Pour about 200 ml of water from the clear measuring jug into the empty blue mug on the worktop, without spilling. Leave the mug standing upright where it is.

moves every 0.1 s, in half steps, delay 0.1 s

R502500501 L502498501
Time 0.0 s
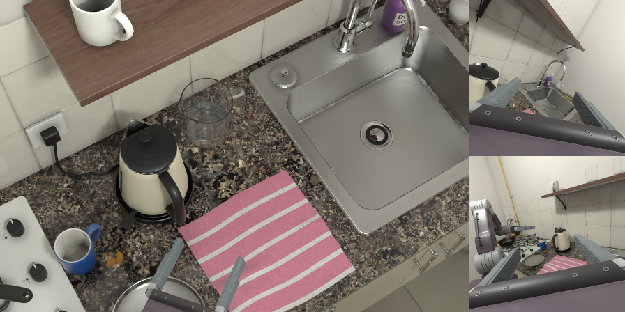C564 R631800346405507531531497595110e661761285 L499819358540507592590475463110e519770295

L505502505496500499500
L508510515492500500500
L517520529484500500500
L523530546475498500500
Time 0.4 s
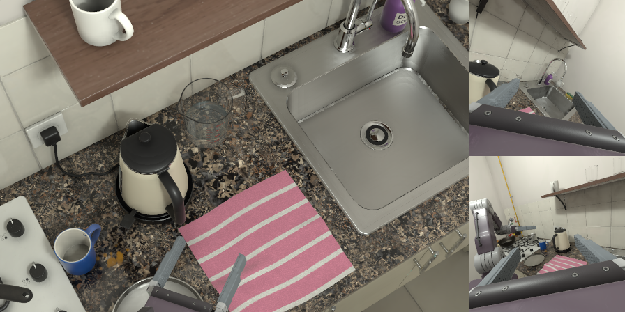C564 R631800346405507531531497595110e661761285 L500821362540513591589472465110e520769296

L526538557469498500500
L530546564466496501500
L531550569464494503500
L531552570464492503500
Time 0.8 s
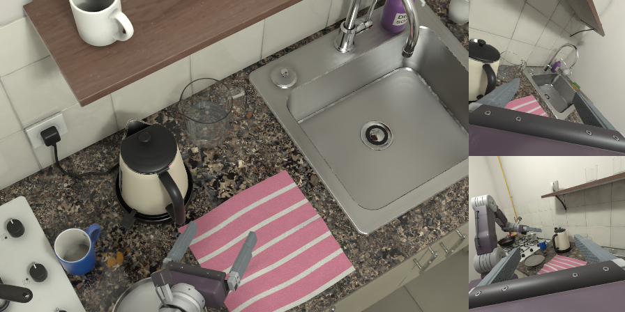C564 R631800346405507531531497595110e661761285 L506831375538534586590465475110e527766303

L531552570464490505500
L530554572465486507500
L530556572467484508500
L528556574468482510500
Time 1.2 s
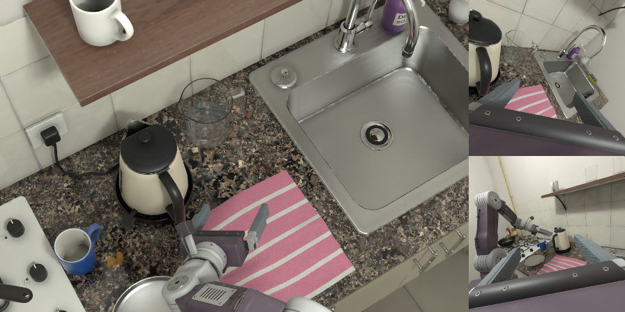C564 R631800346405507531531497595110e661761285 L513843391529556577593463492110e534765310

L523558575470478512500
L519560574474476514500
L516560573477474515500
L511560573481472518500
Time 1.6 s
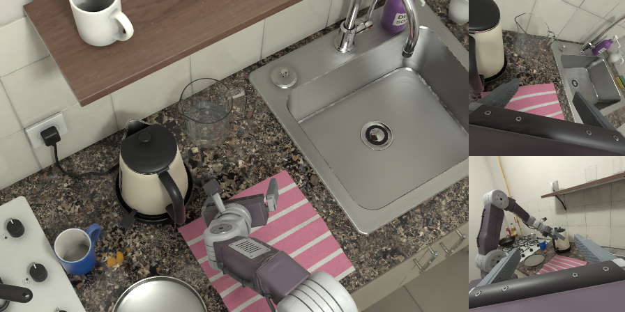C564 R631800346405507531531497595110e661761285 L517856407512573567595472514110e538767321

L507560572486472521500
L502560571492470523500
L496556569498470524500
L493550571504472524500
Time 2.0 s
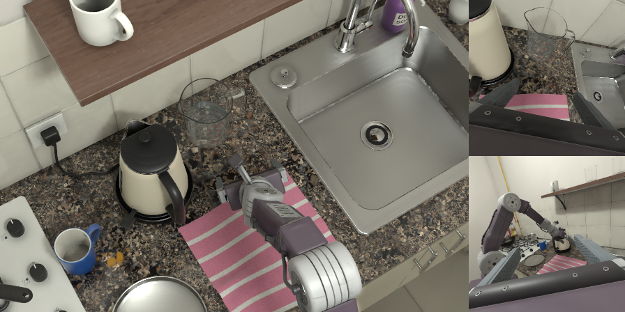C564 R631800346405507531531497595110e661761285 L517870422487578561593489535110e543774336

L489544565508474523500
L488538561513478522500
L486532558517480521500
L483530555521480520500
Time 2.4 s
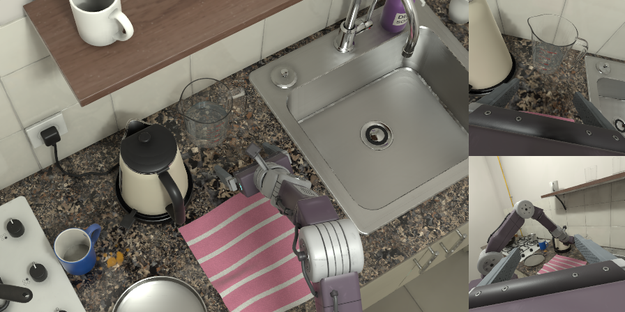C564 R631800346405507531531497595110e661761285 L515879435464570562587499550110e547786349

L481526549524484519500
L483522541522486516500
L483516531521490514500
L485512523518492511500
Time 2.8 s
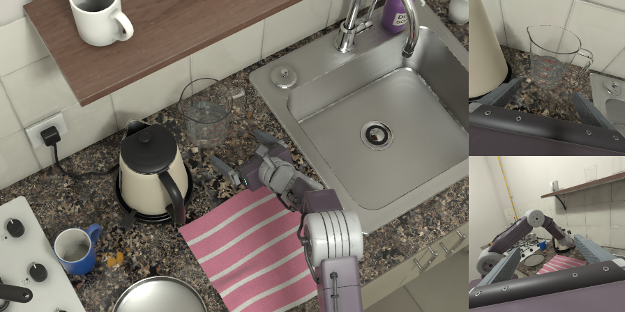C564 R631800346405507531531497595110e661761285 L511885445450555567581501559110e550798358

L489508518514494508500
L491504510511496507500
L495500505
hold
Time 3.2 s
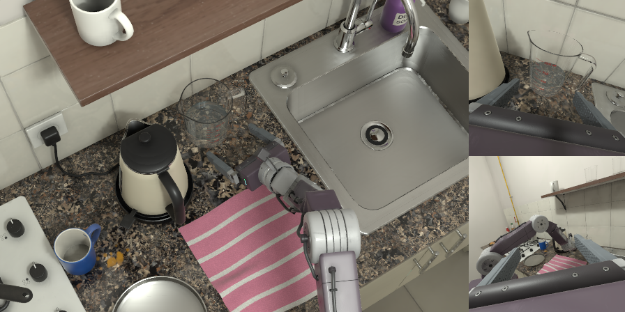C564 R631800346405507531531497595110e661761285 L509886448446548569579500562110e551804360

L501498498502500501500
hold
hold
hold
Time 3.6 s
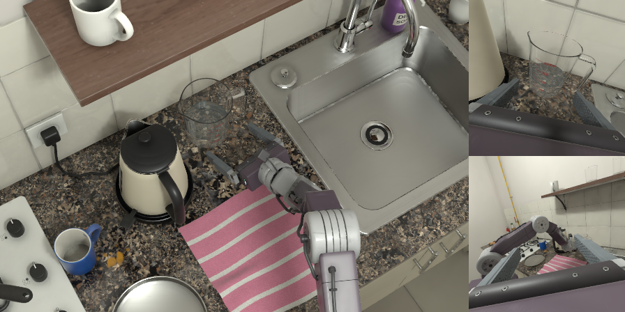C564 R631800346405507531531497595110e661761285 L509886448446547569579500562110e551804360

hold
hold
L499496496
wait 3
L497502503
L492506508
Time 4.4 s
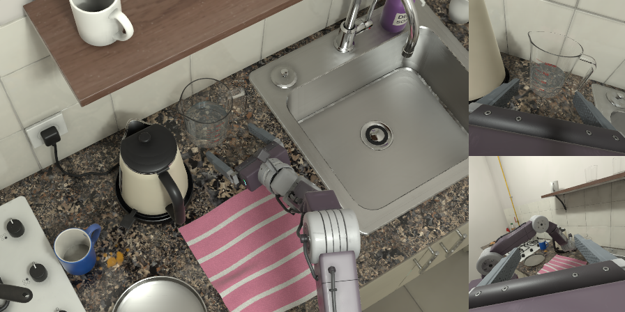C564 R631800346405507531531497595110e661761285 L509886448446547569579500562110e550805360

L486512513
L482516520
L476524529
L470530533
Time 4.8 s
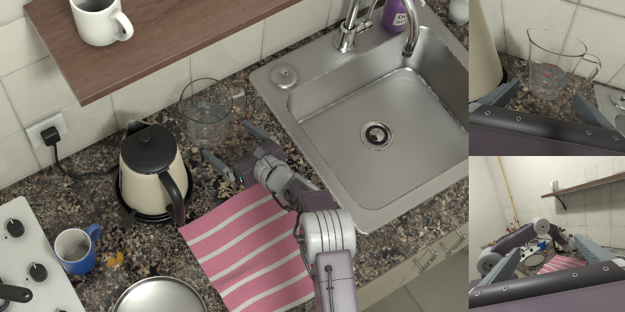C564 R631800346405507531531497595110e661761285 L505889452445547569579500562110e548811362

L471528531
L474522528
L477516525
L481514524
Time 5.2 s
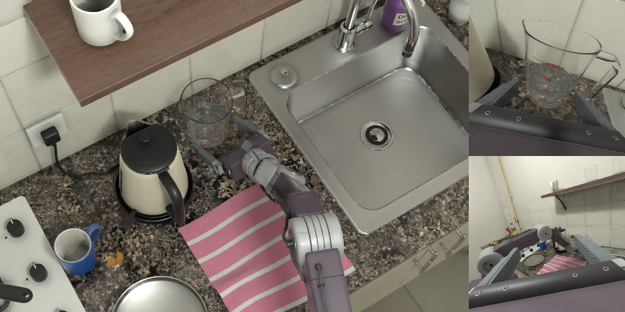C564 R631800346405507531531497595110e661761285 L499896459445547569578500562110e545823364

L484512521
L485512519
L485510517
L488508513
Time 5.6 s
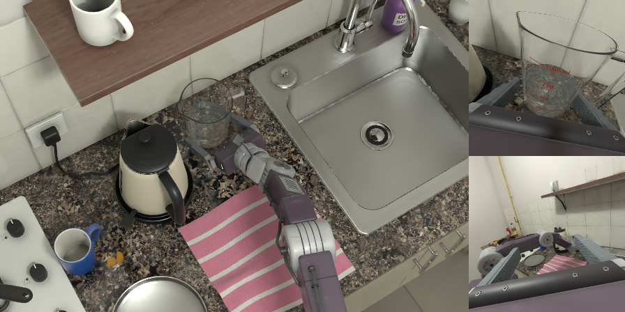C564 R631800346405507531531497595110e661761285 L495899463445547569579500562110e543832364

L491506510
L494504509500500500460
L494502507500500500460
L497500503502500501460
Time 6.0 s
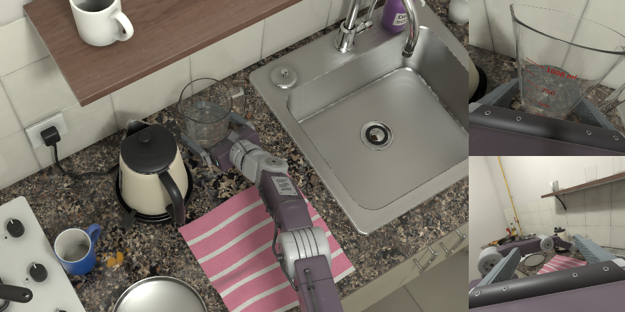C564 R631800346405507531531497595110e661761285 L493900466446547569579500562107e543839363

L498500499500500500490
L501500498500500500490
L501500498500500500490
hold
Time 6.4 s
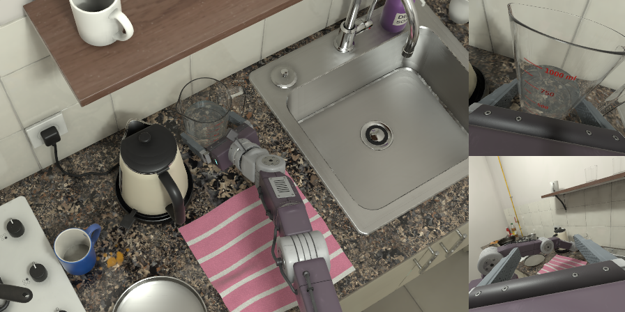C564 R631800346405507531531497595110e661761285 L493900467445547570579500562107e543841363

L501494498
L499488498
L499476498
L501462498
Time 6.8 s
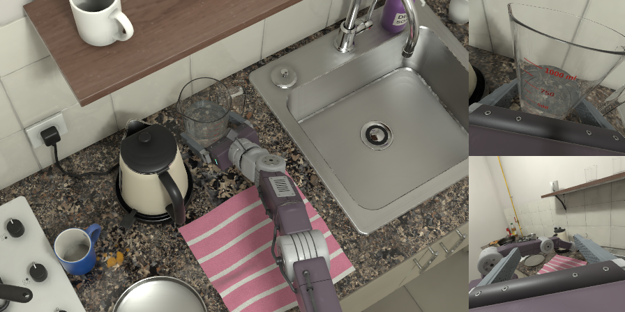C564 R631800347405507531531497595110e661761285 L493900467446548569579500562107e542838363

L503458497
L504464495
L502476494
L501488496
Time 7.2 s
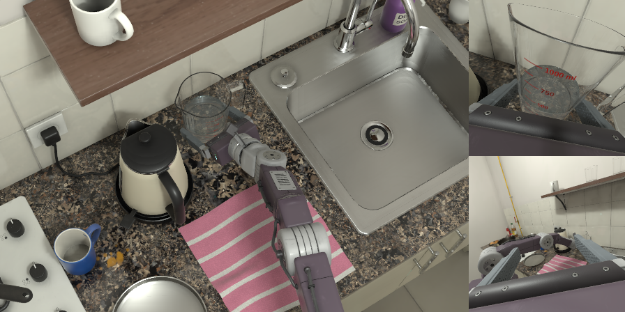C564 R631800346405507531531497595110e661761285 L493894467446547569579500562107e542831364

hold
hold
hold
hold
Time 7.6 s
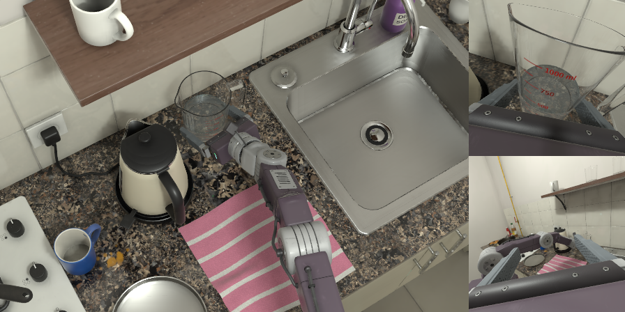C564 R631800347405507531531497595110e661761285 L493894467446548569579500562107e542831364

L503492497
L505490497
hold
hold
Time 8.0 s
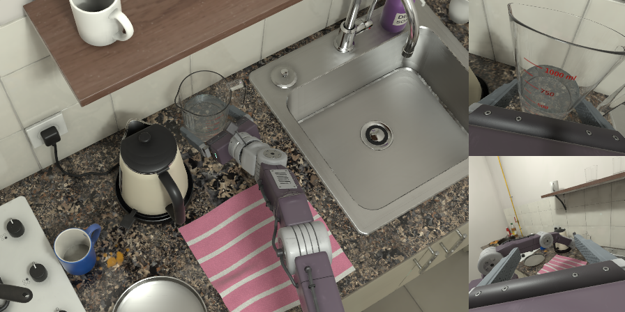C564 R631800346405507531531497595110e661761285 L493893467446547569579500562107e543831364

hold
L502486494
L502474492498500501500
L502458492
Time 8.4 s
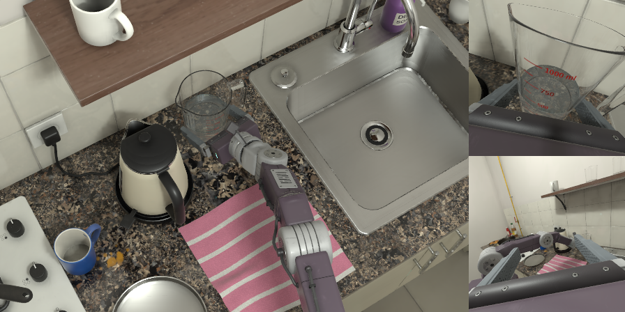C564 R631800347405507531531497595110e661761285 L493892466446548569579500562107e543828364

L504444493498502499500
L503428490498506499500
L502416486498508501500
L501404482498510501500
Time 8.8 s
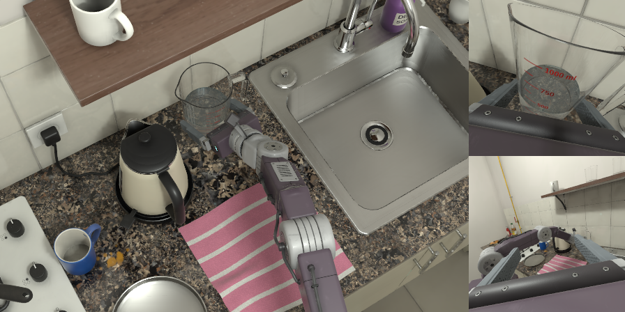C564 R631800347405507531530497595110e661761285 L493880465448549570581502559107e542814362

L500396477498512499500
L498396470498514499500
L494400461498514499500
L488404453499516498500
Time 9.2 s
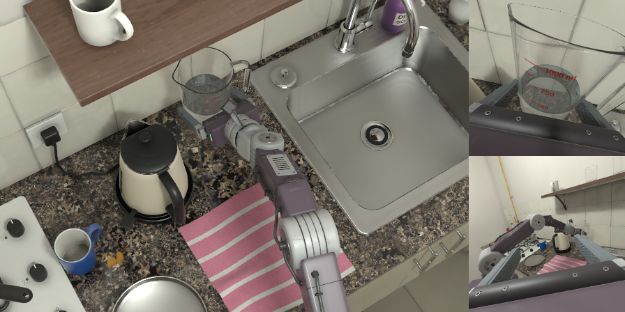C564 R631800346405507531530497595110e661761285 L493860461455551573586503551107e540795354

L484410446501516498500
L478416436502516499500
L474426429502516499500
L468436421502516499500
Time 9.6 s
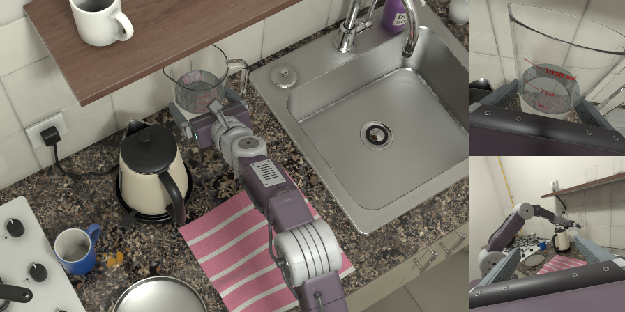C564 R631800346405507531530497595110e661761285 L489842449465551578592502540107e536780340

L464442418504514499500
L461452415506512500500
L458462412506512500500
L457474407505510497500
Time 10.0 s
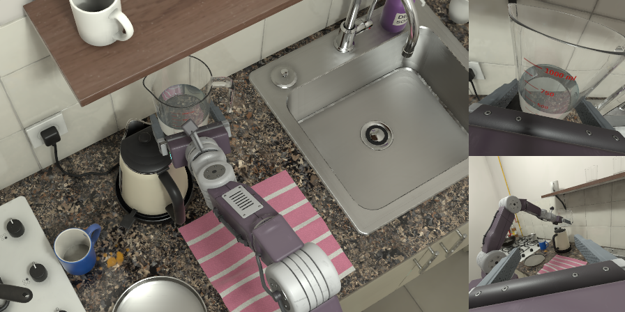C564 R631800346405507531530497595110e661761285 L481832432474549583595500530107e533772327

L457486406503508497500
L457498406501508496500
L457512407500506492500
L460526410501506488500
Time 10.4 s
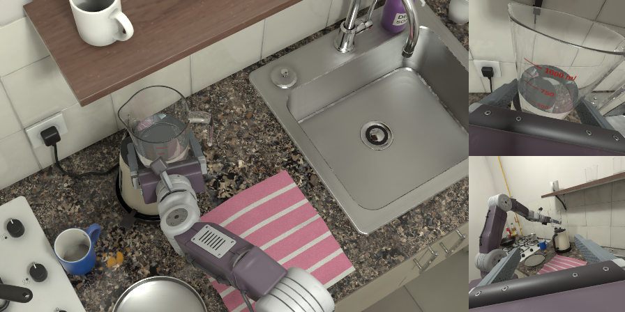C564 R631800346405507531530497595110e661761285 L471830413481548586597497523107e528769317

L463540413500506485500
L468554419499504479500
L472566428499502475500
L479576438498502470500
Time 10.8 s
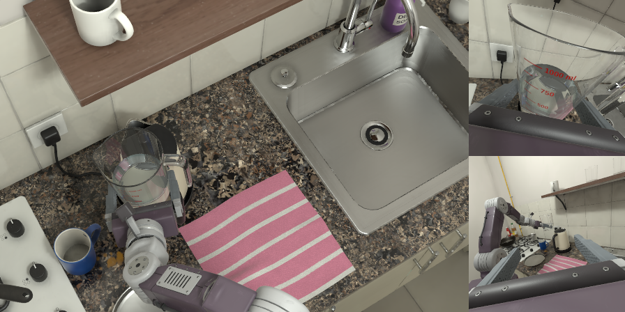C564 R631800346405507531530497595110e661761285 L463840396491550586597484520107e517774312

L487584449499502466500
L495584459499500466500
L500582469499500466500
L504574478498500468500
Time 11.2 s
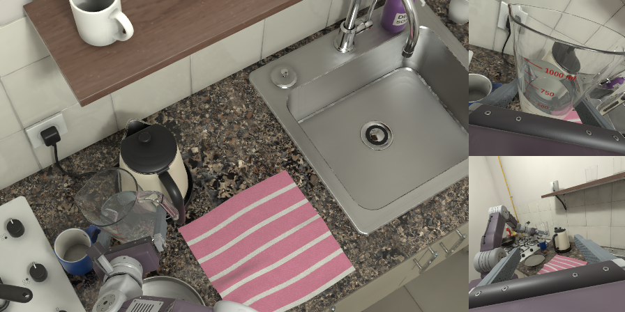C564 R631800346405507531530497595110e661761285 L461859386505552585590461519107e504786311

L506568485499500473500
L505562489498498477500
L506556491499498479500
L508546492499498481500
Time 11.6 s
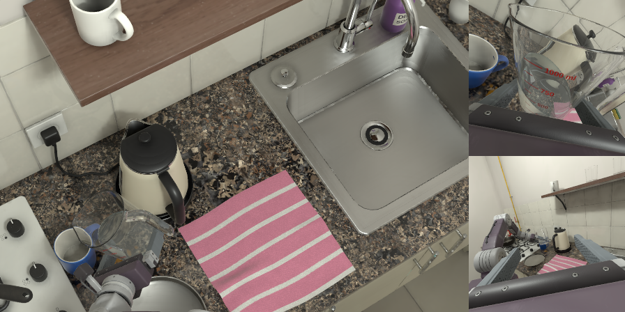C564 R631800346405507531531497595110e661761285 L461874383516551585580443519107e496798312

L506540491500498484500
L506534493499498487500
L505528495499498489500
L504520495500498494500
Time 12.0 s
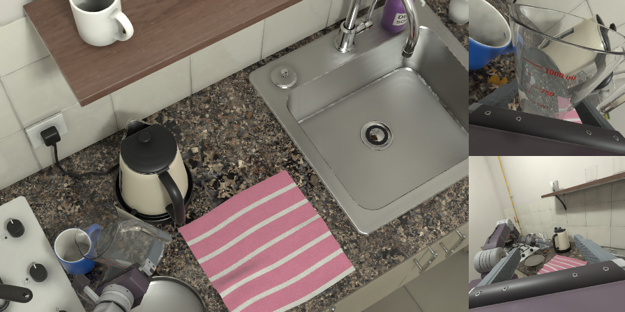C564 R631800346405507531531497595110e661761285 L462883382521549584572434521107e493806312

L503512497501500496500
L503504497501500498500
hold
hold
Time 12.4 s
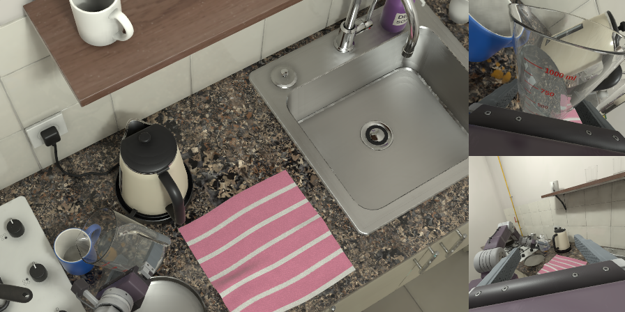C564 R631800346405507531531497595110e661761285 L462886382522549584570432521107e492809312

hold
hold
hold
L502496501
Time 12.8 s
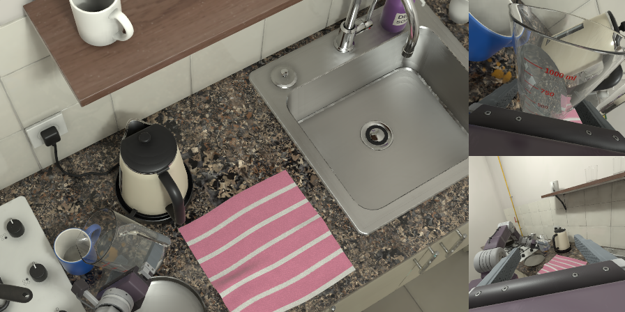C564 R631800346405507531531497595110e661761285 L462886382522549584570432521107e492809312

hold
hold
L502496499
hold
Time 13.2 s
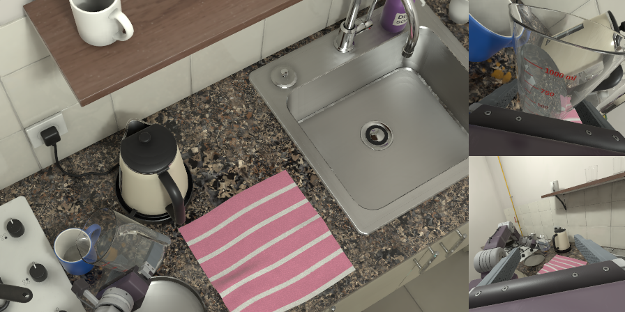C564 R631800346405507531531497595110e661761285 L462886382522549584570432521107e492809312

hold
hold
hold
hold
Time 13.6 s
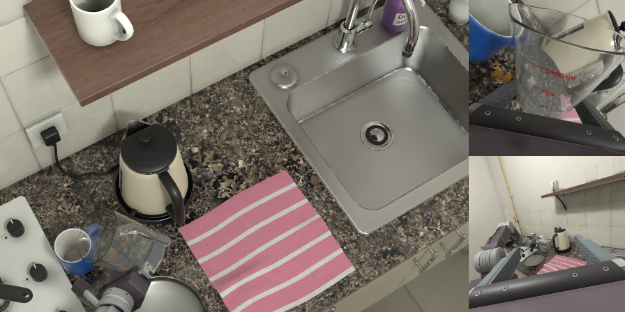C564 R631800346405507531531497595110e661761285 L462886382522549584570432521107e492809312

hold
L505482497499500487500
L507470496500502475500
L505464497501500473500
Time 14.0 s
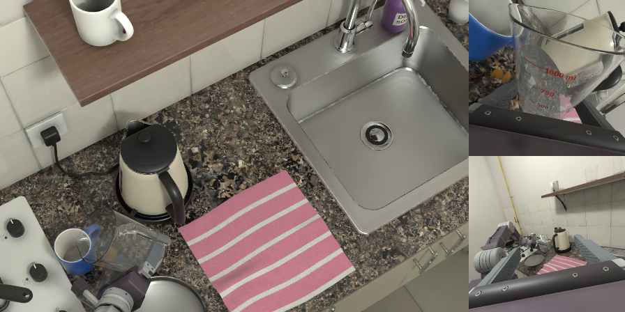C564 R631800346405507531531497595110e661761285 L463885382525548584566428522107e492810312

L504464499500500477500
L504466499500500477500
L504468499499500479500
L502478499500500485500
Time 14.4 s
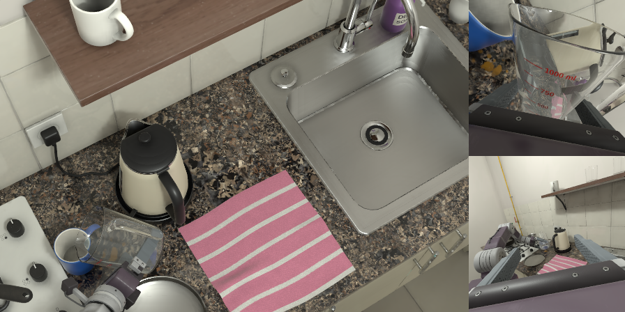C564 R631800346405507531531497595110e661761285 L463878382534543583551417522107e491812311

L501486498502500492500
L501490498501500496500
L502490499501500498500
L502488499501500498500
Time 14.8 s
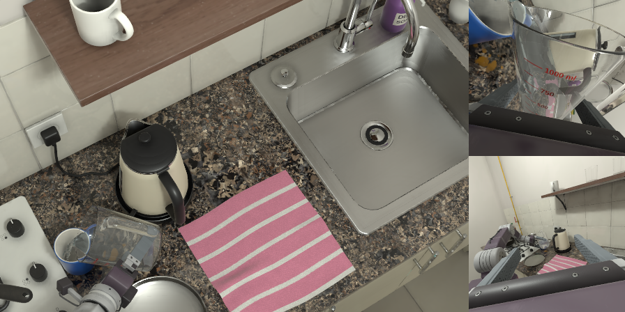C564 R631800346405507531531497595110e661761285 L463876381537541583545414523107e490814311

L502488499501500496500
L502490499
L502492499501500496500
L502490499
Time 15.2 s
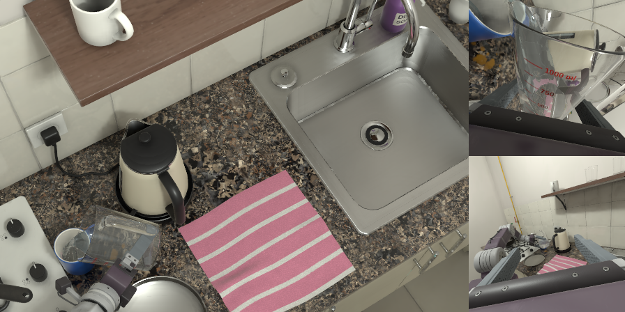C564 R631800346405507531531497595110e661761285 L463875382538540583543413523107e490814311

L501490498501500496500
L501490498
L502490499501500496500
L502490499501498496500
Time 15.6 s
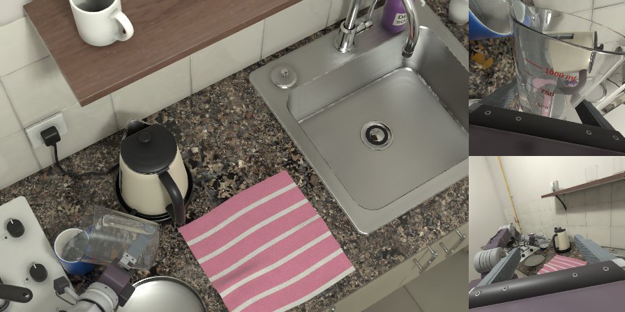C564 R631800346405507531531497595110e661761285 L463874381540539583540411522107e490815311

L502490499501500496500
L501490498501500496500
L500492500499500496500
L502492501
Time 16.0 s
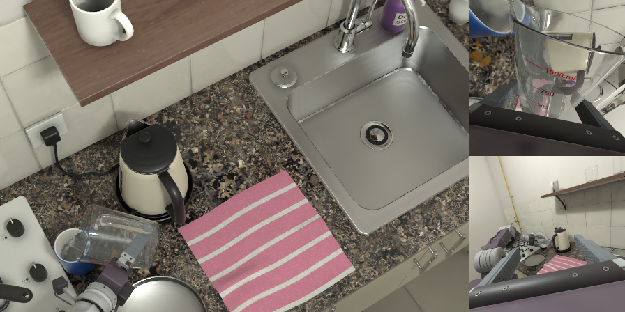C564 R631800346405507531531497595110e661761285 L463872381541537583536410523107e490817311

L502490499501500498500
L502490499501500496500
L501490498501500496500
L501490498501500496500
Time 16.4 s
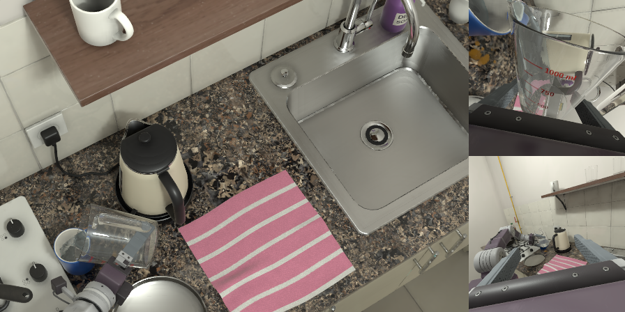C564 R631800346405507531531497595110e661761285 L463871382542537583534409523107e490817311

L501492498501500496500
L502492501501500496500
hold
L504504499500500506500
